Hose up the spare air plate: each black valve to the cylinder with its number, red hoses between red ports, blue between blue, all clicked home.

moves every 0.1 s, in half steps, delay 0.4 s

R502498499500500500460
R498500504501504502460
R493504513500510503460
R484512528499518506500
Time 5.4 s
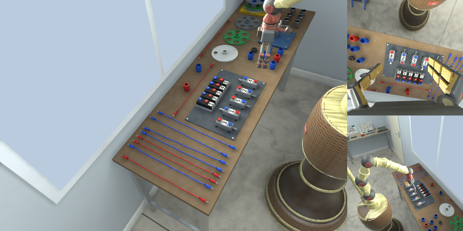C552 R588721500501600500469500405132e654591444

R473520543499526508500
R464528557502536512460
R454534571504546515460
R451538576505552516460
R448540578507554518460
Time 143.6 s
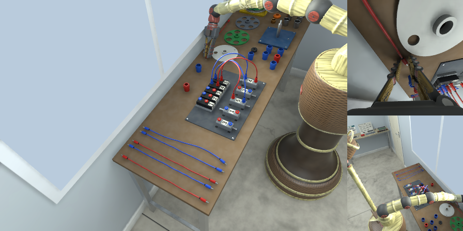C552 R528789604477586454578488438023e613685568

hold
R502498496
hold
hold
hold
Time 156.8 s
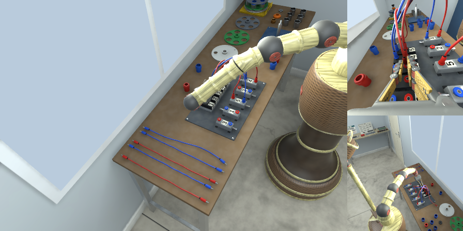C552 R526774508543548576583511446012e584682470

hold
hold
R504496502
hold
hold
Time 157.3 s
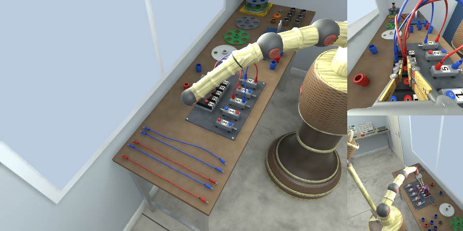C552 R526769508547550573584501445012e584679472

hold
hold
R504500499504500502500
R504502499507500505500
R505506496511500507500
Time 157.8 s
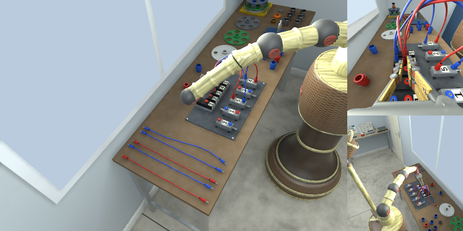C552 R526768508547550572584500445012e584679472

R505508496512500508500
R506508498511500507500
R504504499507498505500
R505504503503500503500
R507506505501500502500
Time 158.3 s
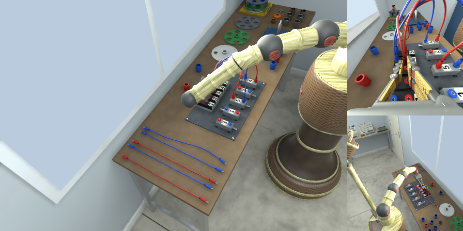C552 R526770507545547576583507445012e584682470

R508508507
R507508505
R505506503
R504506502
hold
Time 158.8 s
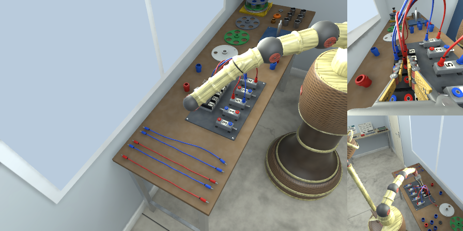C552 R526772507544546577583511446012e584683470

hold
R504502502
hold
hold
R505508503
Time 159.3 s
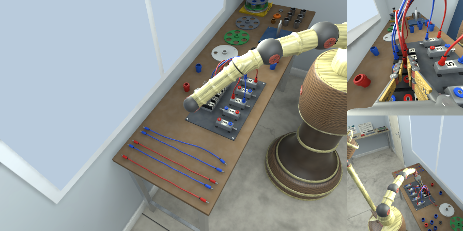C552 R527774508544545578584511446012e584685470

R507516502496500501500
R508528504493500501500
R511534507493500501500
R511540507491500502500
R512544508
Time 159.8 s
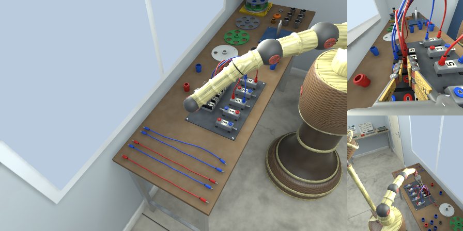C552 R527774508544545578583511446012e584686470

hold
R512534511
R509516508496500501500
R505498506501500502500
R505494506
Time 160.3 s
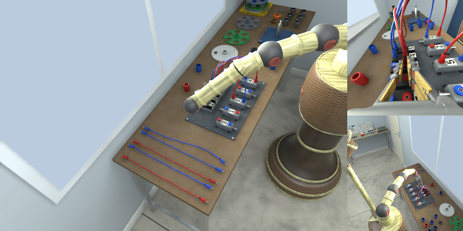C552 R527776507544546577583510446012e584689470

hold
hold
R505496506500498503511
R505498506
hold
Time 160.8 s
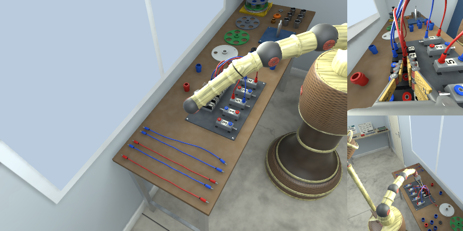C552 R527776507545545577583510446012e584688470

hold
R505500506
R504498502
R498486491
R490472478
